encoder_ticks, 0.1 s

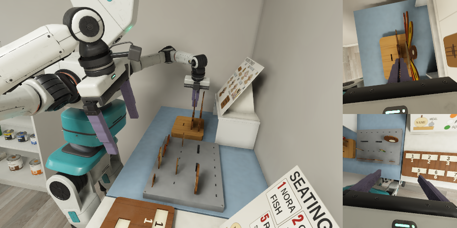R joints 133 83 -92 125 -57 102 -129, 314 -294 280, 17 25 -95, 3 -97 -25, 128. L joints 109 57 -101 108 -90 106 -39, 428 354 151, -2 31 -95, 100 6 -1, 3. Torso joints 381. Base. Camera 529 -724 531, -19 90 -39, 97 24 7
3566,2991,1002,3470,1396,3204,577,128,3285,2700,896,3275,1026,3250,1609,3,381,0,0,2048

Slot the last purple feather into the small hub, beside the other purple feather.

3565,2991,1002,3470,1396,3204,577,128,3279,2704,893,3279,1020,3244,1609,0,381,0,0,2048
